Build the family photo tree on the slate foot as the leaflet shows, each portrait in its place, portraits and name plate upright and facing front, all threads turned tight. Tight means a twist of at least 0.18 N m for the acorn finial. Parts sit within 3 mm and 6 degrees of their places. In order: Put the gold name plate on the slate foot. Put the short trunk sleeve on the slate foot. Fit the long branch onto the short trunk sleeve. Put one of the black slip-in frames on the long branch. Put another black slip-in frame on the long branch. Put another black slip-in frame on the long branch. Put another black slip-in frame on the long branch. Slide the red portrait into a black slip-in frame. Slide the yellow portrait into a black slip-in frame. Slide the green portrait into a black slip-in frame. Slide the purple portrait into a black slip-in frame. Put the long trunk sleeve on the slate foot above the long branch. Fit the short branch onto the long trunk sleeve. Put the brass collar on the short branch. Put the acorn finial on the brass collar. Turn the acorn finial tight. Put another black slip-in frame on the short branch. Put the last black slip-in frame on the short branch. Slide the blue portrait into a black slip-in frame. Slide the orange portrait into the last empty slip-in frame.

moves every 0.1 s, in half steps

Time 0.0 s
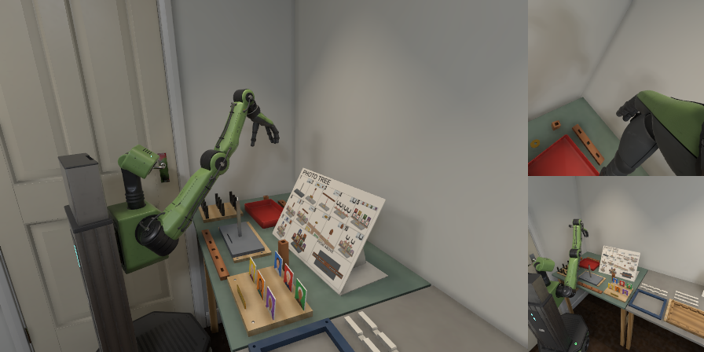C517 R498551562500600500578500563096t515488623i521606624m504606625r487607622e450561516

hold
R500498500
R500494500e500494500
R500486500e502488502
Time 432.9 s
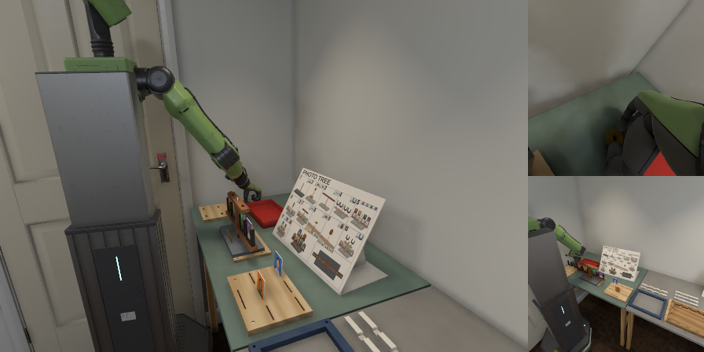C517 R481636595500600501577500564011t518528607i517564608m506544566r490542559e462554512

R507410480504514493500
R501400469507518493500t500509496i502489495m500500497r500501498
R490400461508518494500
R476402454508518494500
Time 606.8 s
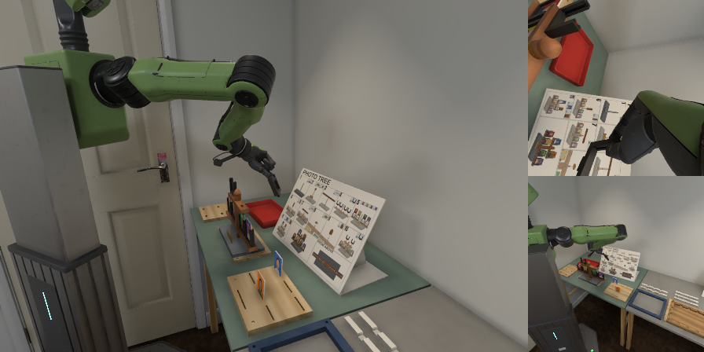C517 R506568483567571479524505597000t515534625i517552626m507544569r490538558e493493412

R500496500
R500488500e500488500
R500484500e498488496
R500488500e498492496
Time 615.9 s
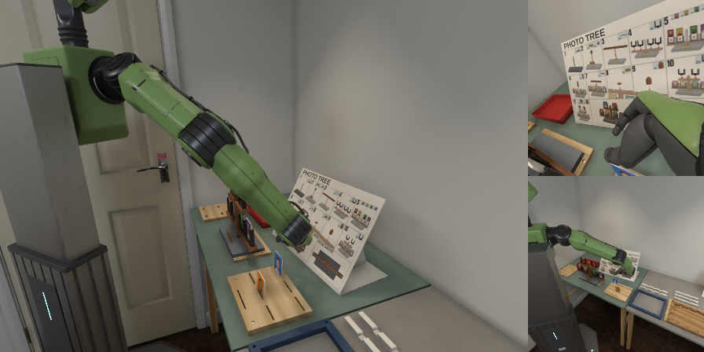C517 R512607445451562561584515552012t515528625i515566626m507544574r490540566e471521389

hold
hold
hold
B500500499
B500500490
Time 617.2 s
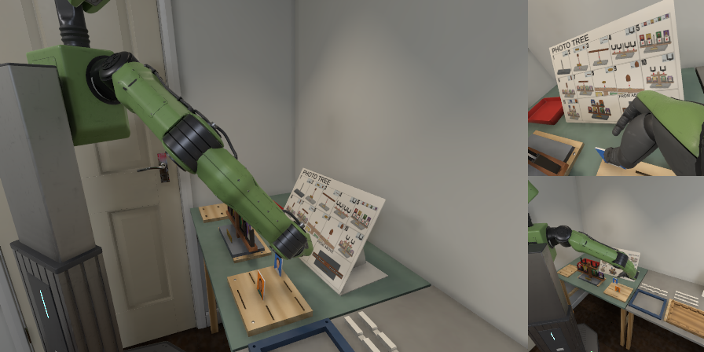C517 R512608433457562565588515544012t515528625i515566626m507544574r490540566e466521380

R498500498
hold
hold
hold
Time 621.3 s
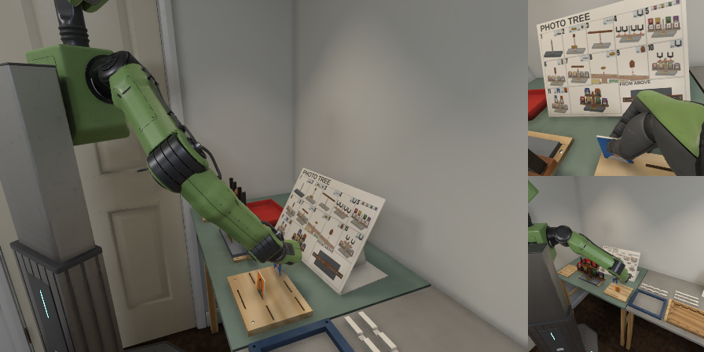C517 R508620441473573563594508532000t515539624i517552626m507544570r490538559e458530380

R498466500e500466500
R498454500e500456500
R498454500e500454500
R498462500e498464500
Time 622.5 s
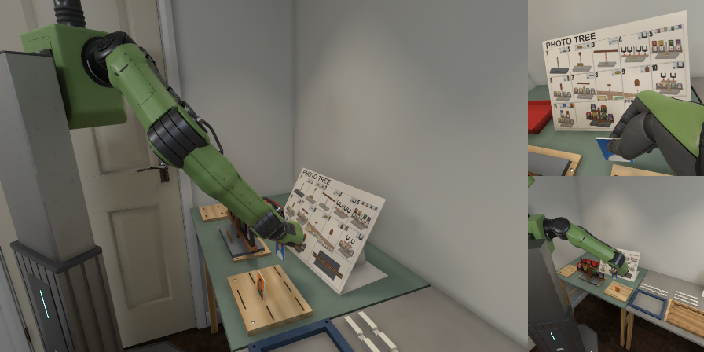C517 R510608445474573563595508530000t515539624i517552626m507544570r490538559e460518381

R528456579494516502500
R526446585494518500500
R520440584496518498500
R512434580496518498500
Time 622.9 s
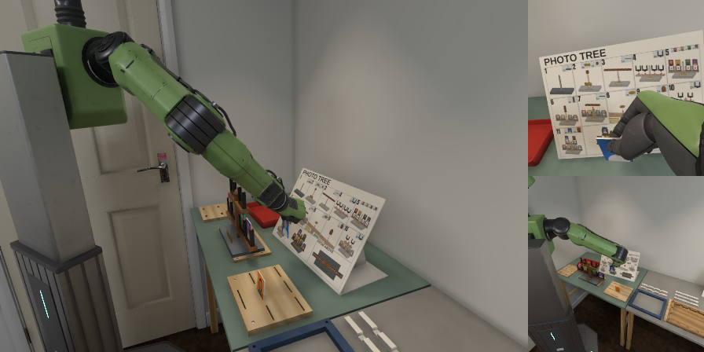C517 R516595465482576563598510516000t515539624i517552626m507544570r490538559e467512383

R504428574496520498500
R496424570498522496500
R489422564500522496500
R483418556500522494500
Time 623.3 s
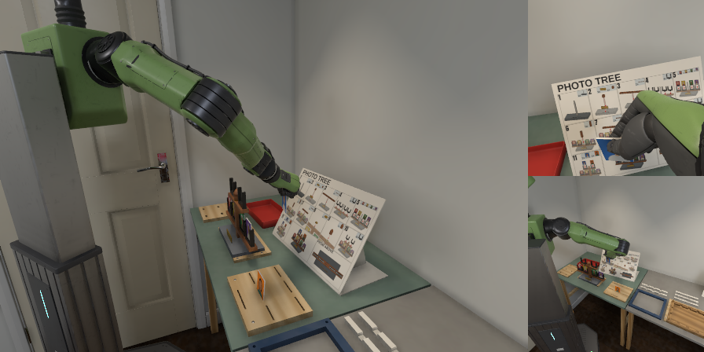C517 R515579479494577563600508500000t515539624i517552626m507544570r490538559e475505387

R477414547502520494500
R471412537502520492500
R467412529504522492500
R466416519506520492500
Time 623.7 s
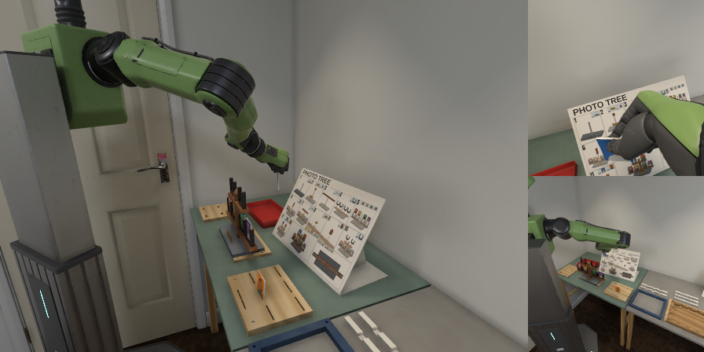C517 R509560487508576565599503485000t515539624i517552626m507544570r490538559e481496391

R464422511506518492500
R468436503504514492500
R476450499504512492500
R488472500
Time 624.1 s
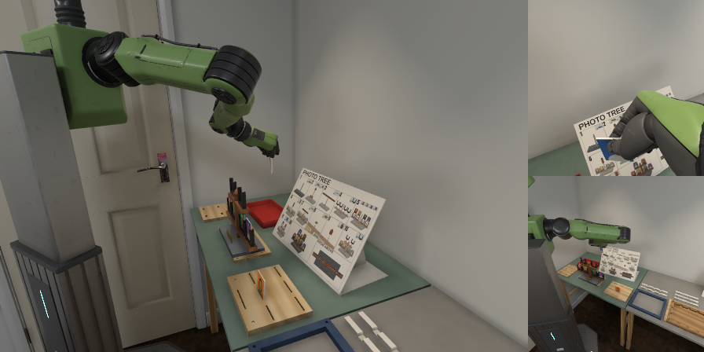C517 R504548487519573566597498474000t515539624i517552626m507544570r490538559e485490395

hold
hold
hold
B500500501
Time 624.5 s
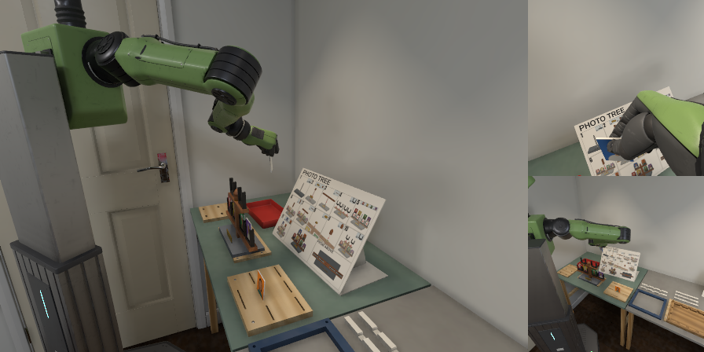C517 R504547488519573566597498475000t515539624i517552626m507544570r490538559e485491395

B496500509
B489500523
B482499540
R496498498 B476499554
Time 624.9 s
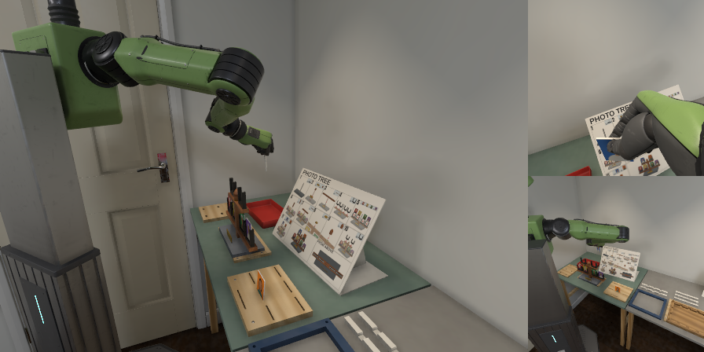C517 R497548494513573567599498483000t515539624i517552626m507544570r490538559e486491399

R496498500 B472498564
B469498569
B468498570
B470498566
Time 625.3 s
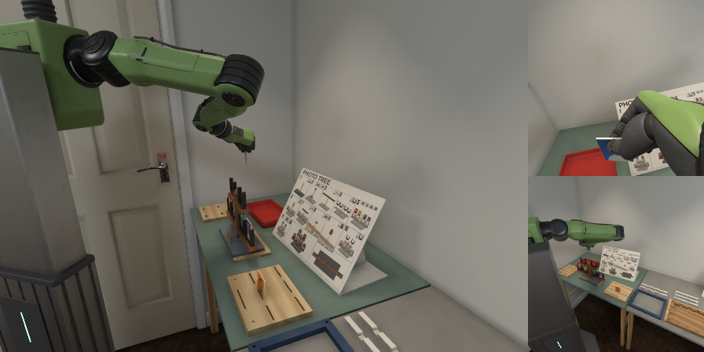C517 R479547507500573568600498503000t515539624i517552626m507544570r490538559e487492411

B474498558
B479499546
B486499530
B493500515
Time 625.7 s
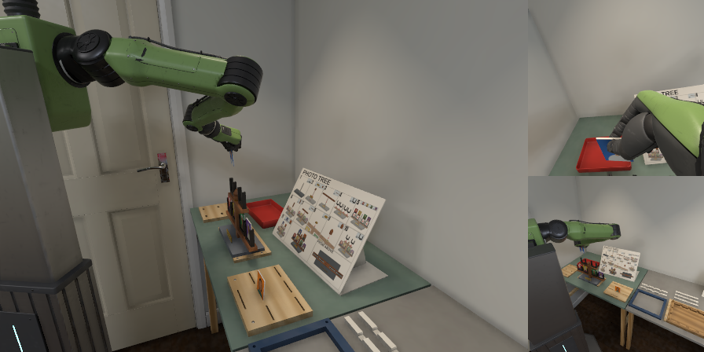C517 R467547513491573568599498515000t515539624i517552626m507544570r490538559e487492420

R502500501
hold
hold
hold
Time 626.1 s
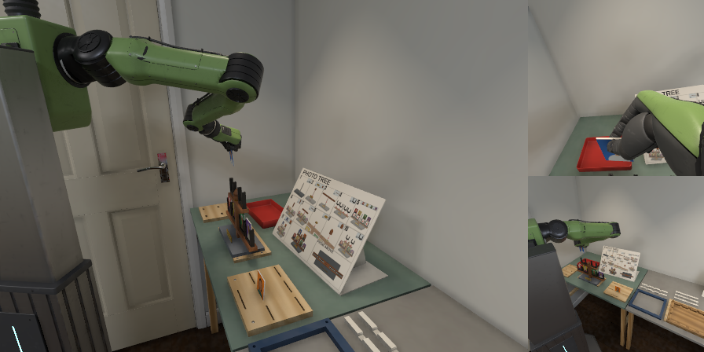C517 R467547513491573568599498515000t515539624i517552626m507544570r490538559e487490421

hold
R503516499499500502500
R506534501497500503500
R504546502497498505500
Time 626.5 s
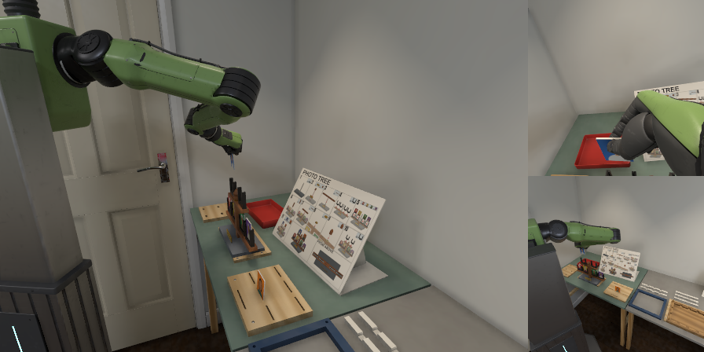C517 R467551513490574567599499515000t515539624i517552626m507544570r490538559e485498417

R498546504497496505500
R494538504497498505500
R493528506498498504500
hold
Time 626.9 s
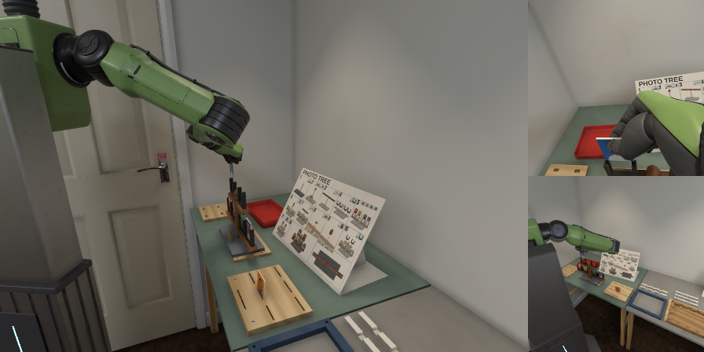C517 R467560514486575565598503517000t515539624i517552626m507544570r490538559e477513411

R499504502
hold
hold
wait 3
R500504500501500503500
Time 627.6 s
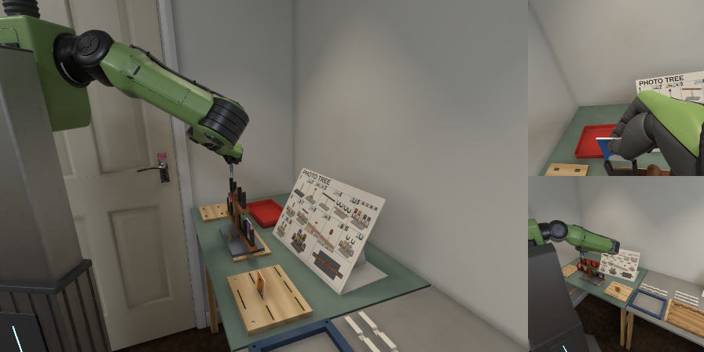C517 R467560514486575565598503518000t515539624i517552626m507544570r490538559e477514411

R500510500
R500510500501500503500
R500506500
R500504500
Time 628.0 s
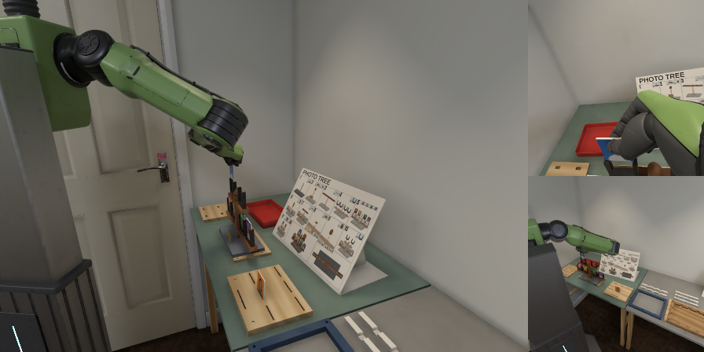C517 R467562514484574566598505518000t515539624i517552626m507544570r490538559e476515410

R499506502
R499510502500500500500
R500512500499502502500
R500508500
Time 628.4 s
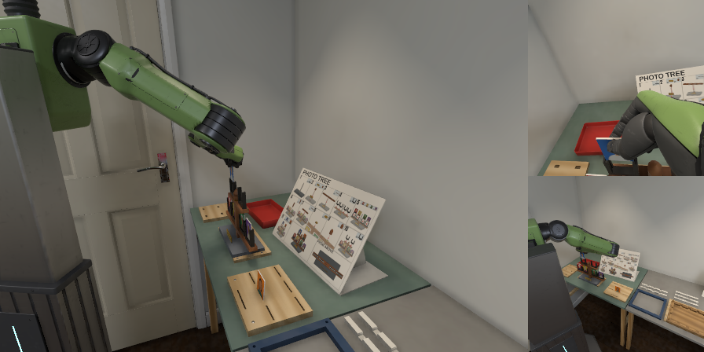C517 R467564514484574565598506517000t515539624i517552626m507544570r490538559e474518409

R500504500500500500500
R500500500
hold
hold
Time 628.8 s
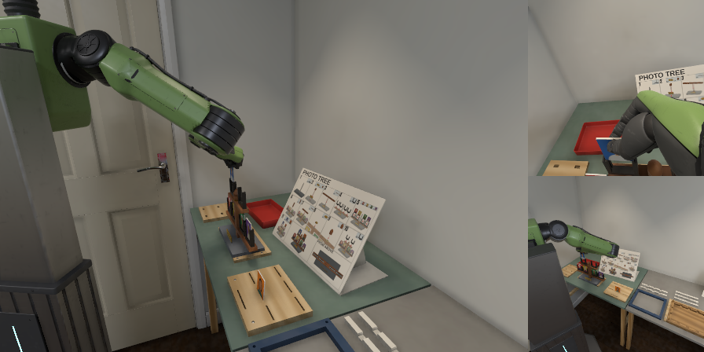C517 R467564514484574565598506517000t515539624i517552626m507544570r490538559e474518409

R498504499
R500518500e500518500
R500534500e502534501
R500544500e502544501
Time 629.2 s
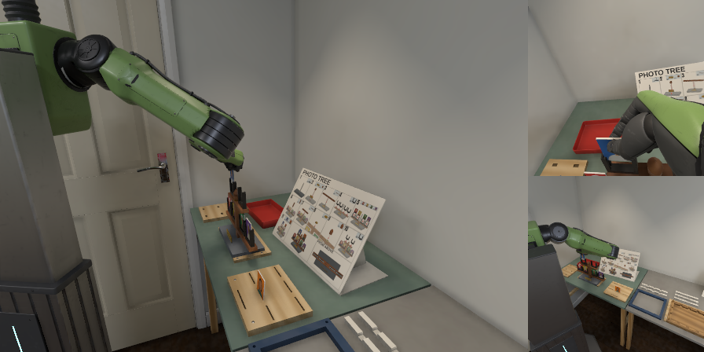C517 R467568514484574565598506517000t515539624i517552626m507544570r490538559e474522409

R500544500e502542501
R498534499e500534500
R498518499e500518500
R498504499
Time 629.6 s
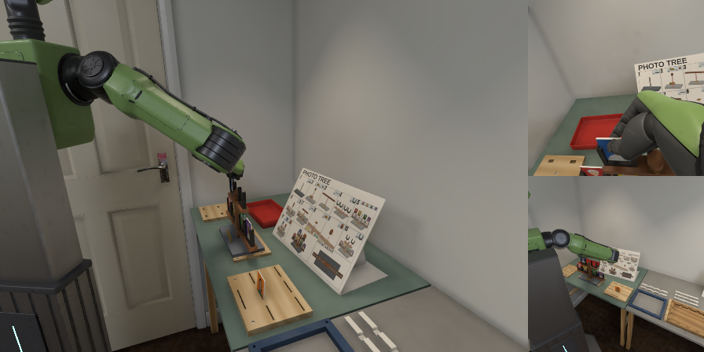C517 R467575514484574565598506517000t515539624i517552626m507544570r490538559e474529409

hold
hold
hold
Rt501507498i501493498
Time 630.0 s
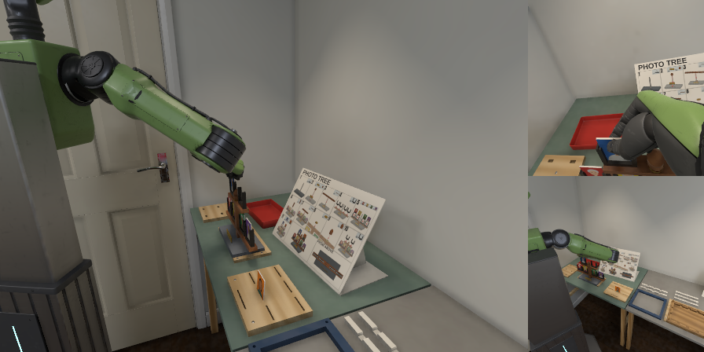C517 R467575514484574565598506517000t515539624i517552626m507544570r490538559e474529409

Rt500501500i500499500
Rt500499500i500501500
Rt500498500i500502500
Rt500497500i499504500
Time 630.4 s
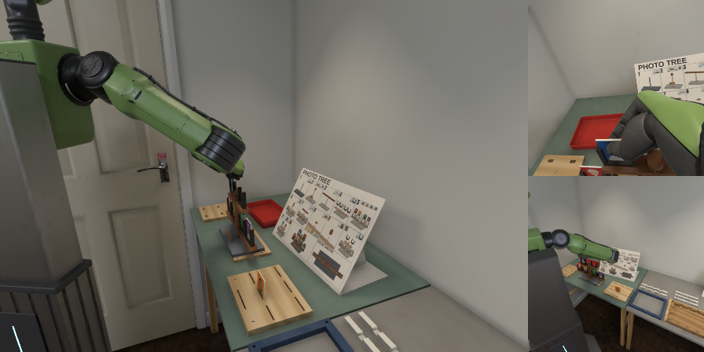C517 R467575514484574565598506517000t514536625i517552626m507544570r490538559e474529409

Rt501495499i499509499m500500501r500500501
Rt501488499i498519498m500500502r500501504
Rt501492500i499514499m500500503r500501504
Ri499508500r500501504
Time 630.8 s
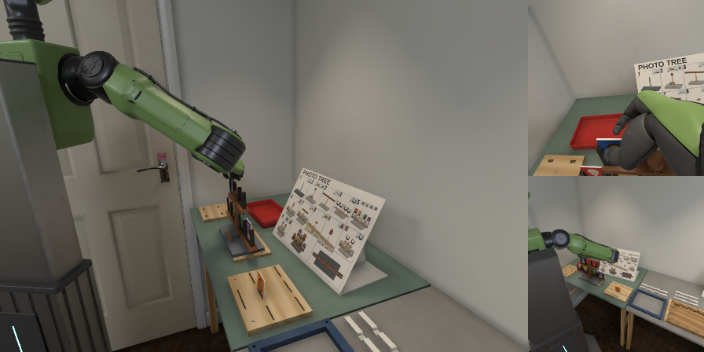C517 R467575514484574565598506517014t515526624i515568625m507544572r490539563e474529409

Ri500500501m500500502r500501503
Ri500499500r500501503
hold
R501496498
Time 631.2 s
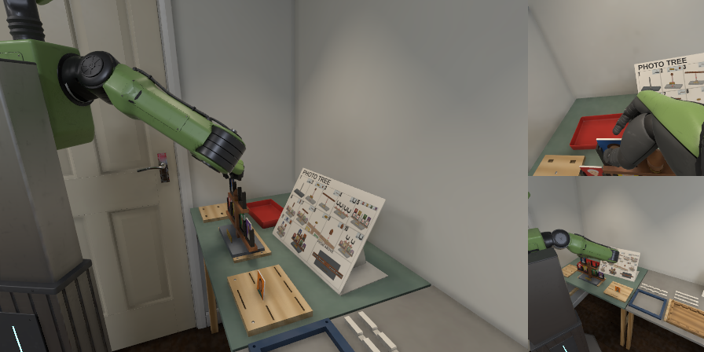C517 R467575514484574565598506517014t515526625i516567625m507544574r490540566e474529409

R503484495
R502472492501502498500
R503462488500504496500
R501460487500504496500
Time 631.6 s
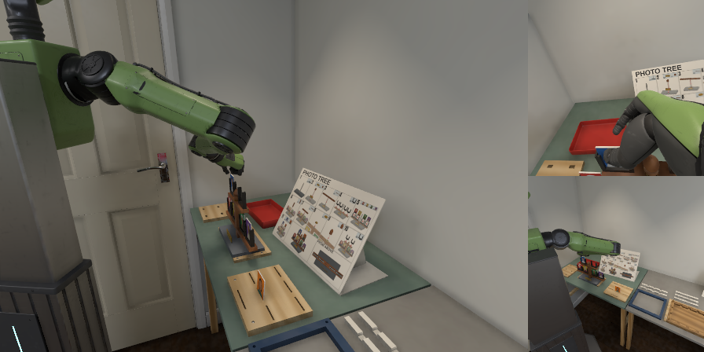C517 R468569512487574566599504515014t515526625i516567625m507544574r490540566e480519412

R498466490500504496500
R497476492
hold
hold
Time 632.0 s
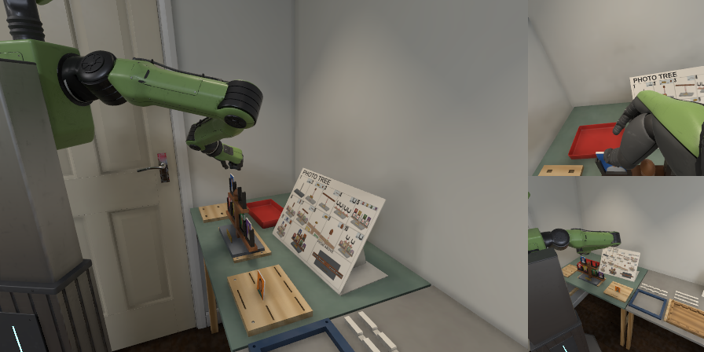C517 R467564511489574566599502514014t515526625i516567625m507544574r490540566e486505418

hold
R500500500
R500496500e495510496
R499484502e494498493
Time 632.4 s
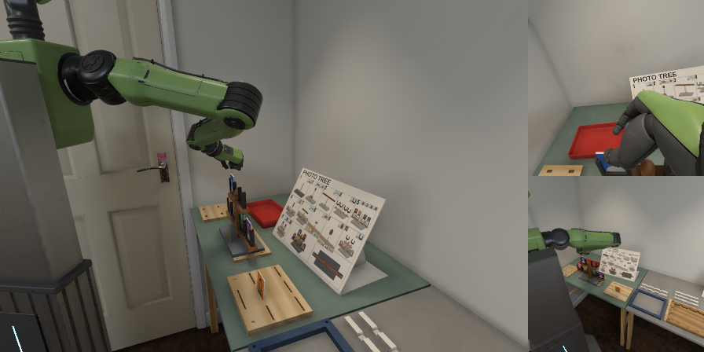C517 R467564511489574566599502514014t515526625i516567625m507544574r490540566e486505418

R500468500e497476497
R500456500e500458500
R500452500e500454500
R500458500e498462499
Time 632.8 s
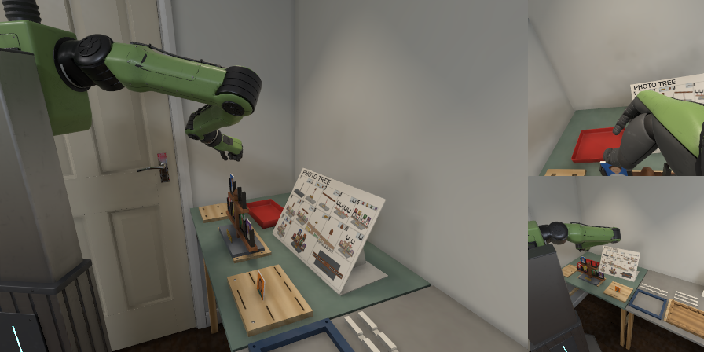C517 R467555511489574566599502514014t515526625i516567625m507544574r490540566e485497417

R500472500e500478500
Re502492501
hold
hold
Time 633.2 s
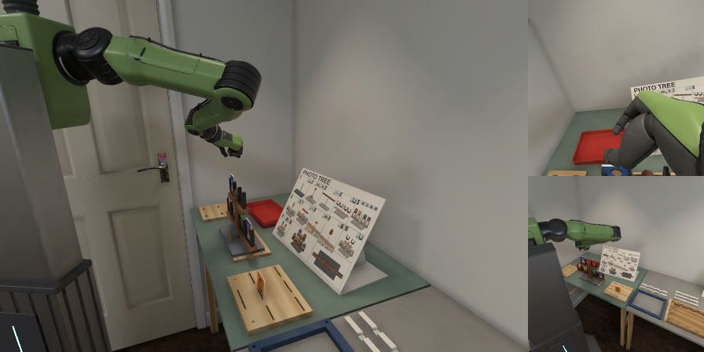C517 R467553511489574566599502514014t515526625i516567625m507544574r490540566e485494417

hold
hold
B500500492
B500500476
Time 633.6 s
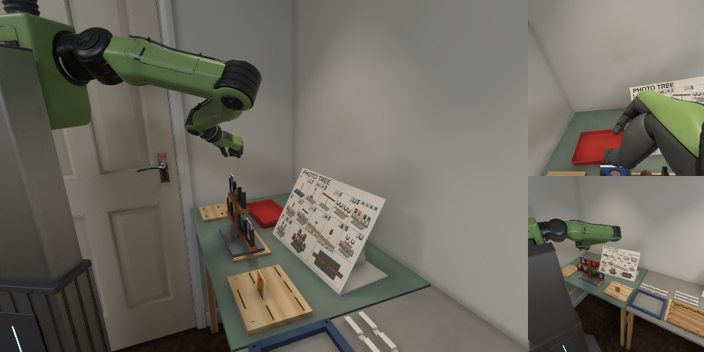C517 R469552509490574566599502512014t515526625i516567625m507544574r490540566e485494416

B500500457
R502498496500500500500 B500500444
B500500438
R501500498 B500500440
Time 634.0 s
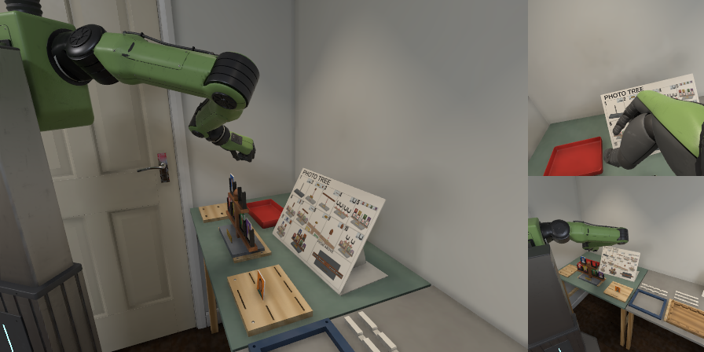C517 R482552490501574567600502496014t515526625i516567625m507544574r490540566e484493398

B500500449
B500500464
B499500483
R497500504 B492500492
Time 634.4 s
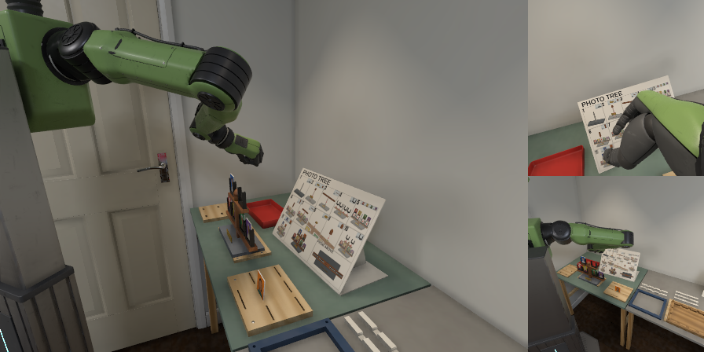C517 R488553478507575566599502487014t515526625i516567625m507544574r490540566e481493384

B478500489
R496496497500500498500 B467500482
B467501481
B478500486
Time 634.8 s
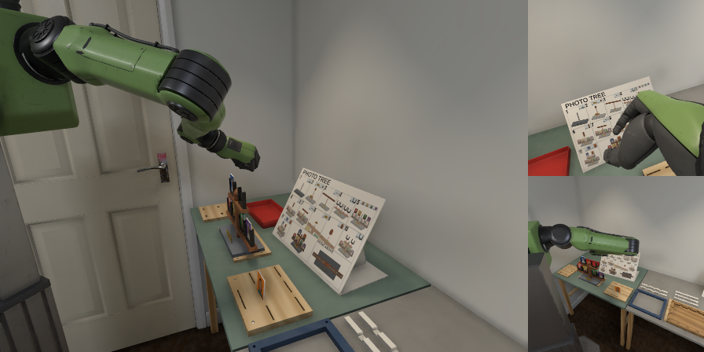C517 R485552459511574566598501482014t515526625i516567625m507544574r490540566e473496367

R502502504
hold
hold
hold
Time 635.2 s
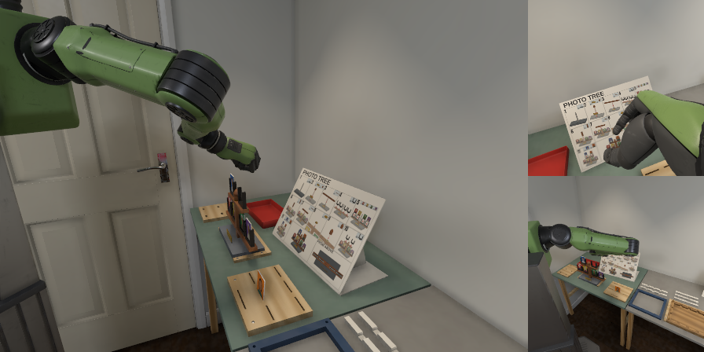C517 R486553462511575565598502482014t515526625i516567625m507544574r490540566e472496365

hold
hold
hold
hold
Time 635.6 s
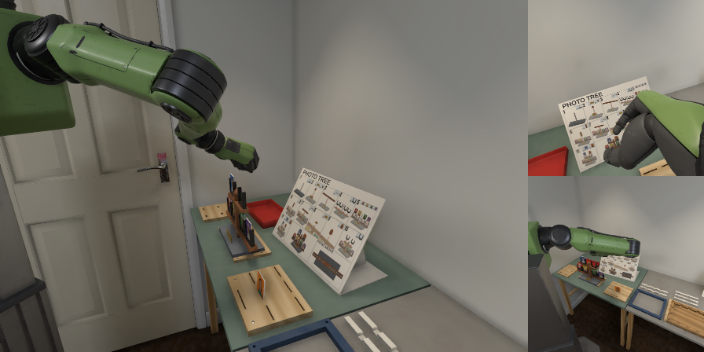C517 R485552459511574566598502482014t515526625i516567625m507544574r490540566e471496364

R510524503496494502500
R519548492492488503500
R526572481489484505500
R533588476487480505500
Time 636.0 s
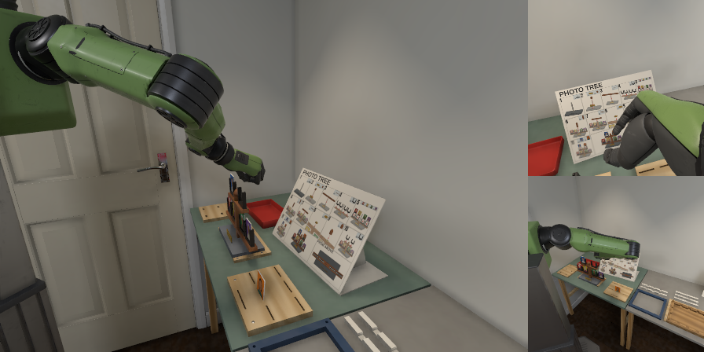C517 R489564457503579562600503491014t515526625i516567625m507544574r490540566e470498363

R534596468487476505500
R531596459487476505500
R524590448489476505500
R519586438492476503500
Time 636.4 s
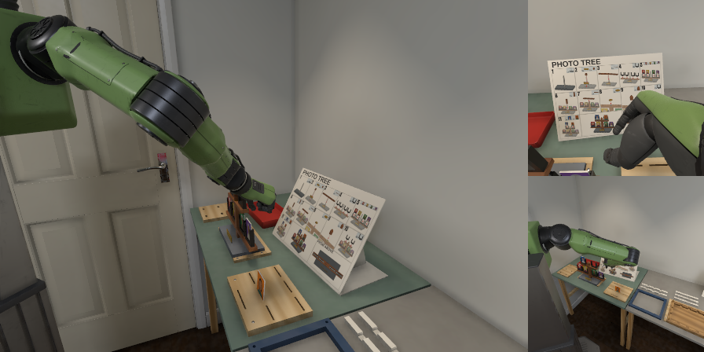C517 R495585448490583554599507508014t515526625i516567625m507544574r490540566e464504358

R514582431492478503500
R508576426494478501500
R505572422494478501500
R499564419496480502500
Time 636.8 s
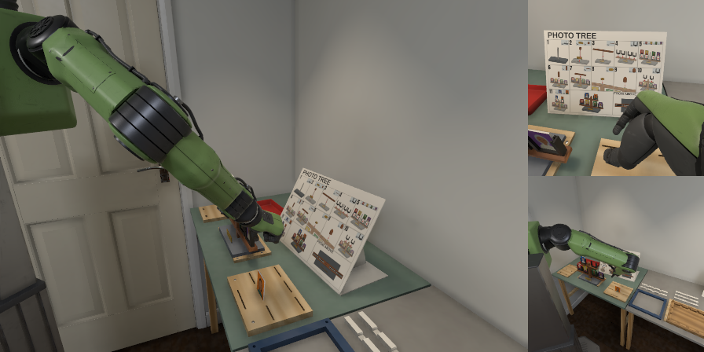C517 R496601431480586548597509524014t515526625i516567625m507544574r490540566e458509354

R494554425496484502500
R493540437498486500500
R493528453498490500500
R494518467498494500500
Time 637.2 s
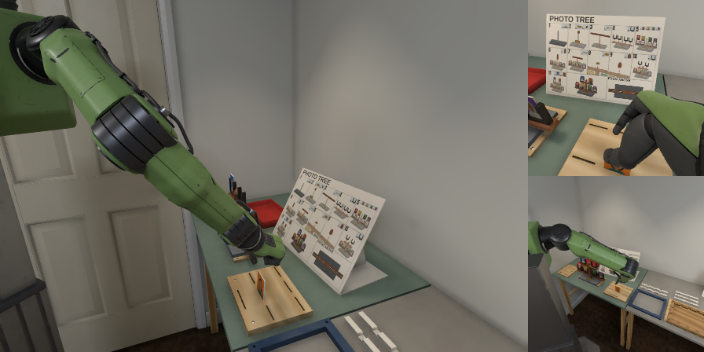C517 R495609419476586545594509532014t515526625i516567625m507544574r490540566e453512351

R496508483
hold
R500500500
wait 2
R498500498498498500500
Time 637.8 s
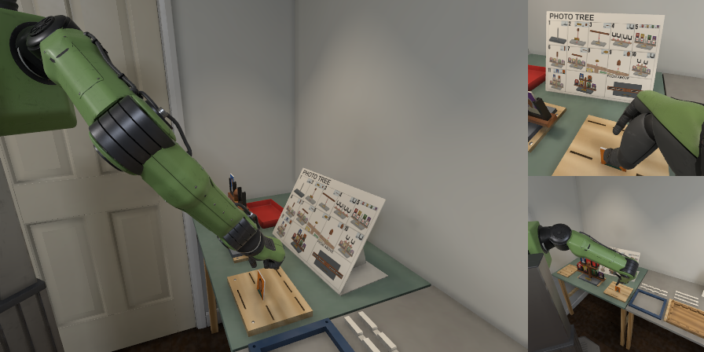C517 R495610417476586544594509534014t515526625i516567625m507544574r490540566e453512350

R497500494
hold
R498498498
hold
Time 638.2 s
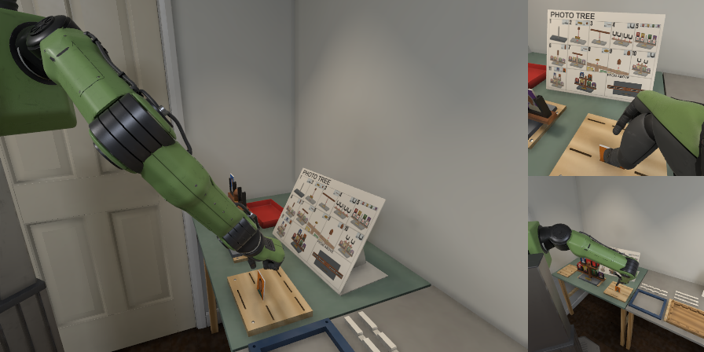C517 R494610416475587543593510534014t515526625i516567625m507544574r490540566e453511350

R500498500500500500500
R500500500
R500510500e500510500
R500526500e500526500
R500540502e498542500
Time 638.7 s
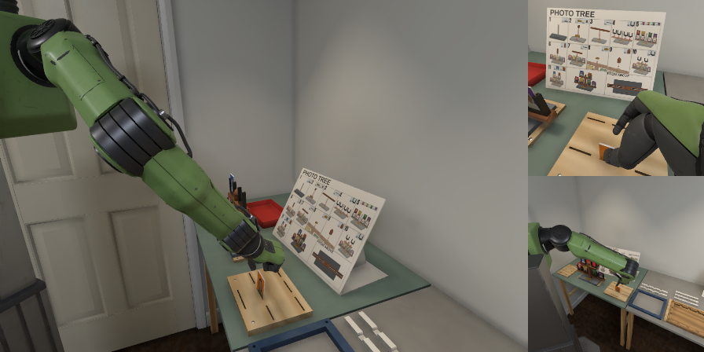C517 R494612416475587543593510534014t515526625i516567625m507544574r490540566e453514350

R500546502e498548500
R500542502e502540500
R500526500e502526500
R500510500e502510500
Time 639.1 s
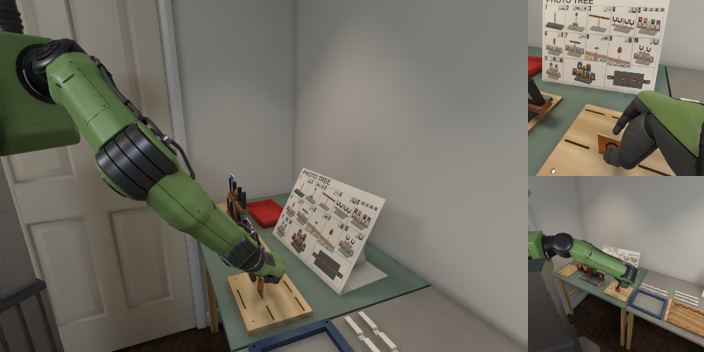C517 R494621416475587543593510534014t515526625i516567625m507544574r490540566e453522350

hold
hold
Rt500503500i500499500
Rt500506500i500496501
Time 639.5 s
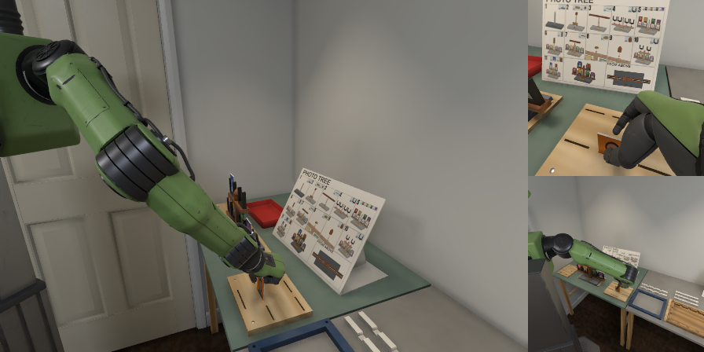C517 R494621416475587543593510534012t516528625i516567625m507544574r490540566e453522350

hold
Rt500505500i500495500
Rt499505500i500493500
Rt499505500i500493500
